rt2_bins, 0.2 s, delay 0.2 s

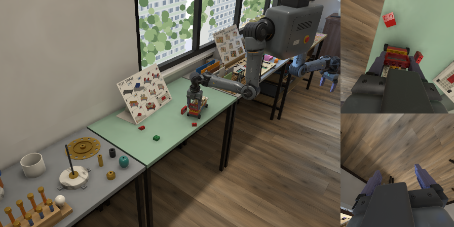R -56 -603 77, 0 0 -100, -97 26 0, 94. L 288 441 90, 0 0 -100, 87 50 0, 63. Base. Camera -943 1493 1080, 69 -48 -54, -57 -82 0

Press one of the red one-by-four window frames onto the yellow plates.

0 128 128 128 128 128 128 0 127 129 127 128 128 130 110 128 128 128
